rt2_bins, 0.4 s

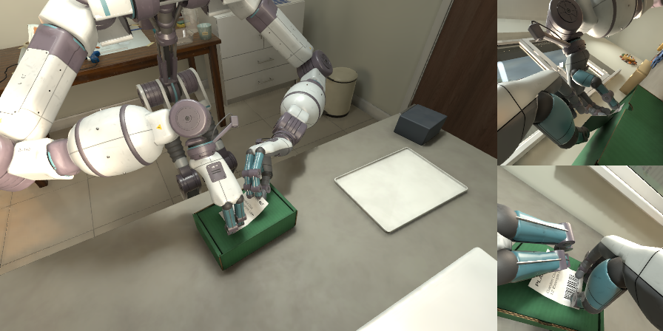R 636 -171 870, 1 -1 -100, 98 -17 1, 30, tips 21 33 153, 30 83 155, 6 83 155. L 639 -87 898, 61 -61 -50, -8 59 -81, 28, tips 20 -33 153, 29 -81 155, 6 -81 154. Base. Camera 1005 -344 1420, -61 39 -69, 58 82 -5

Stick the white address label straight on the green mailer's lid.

0 128 128 128 128 128 128 183 128 128 128 128 129 129 128 128 128 128 149 131 128 128 128 199 129 127 128 128 128 128 128 128 128 128 128 128
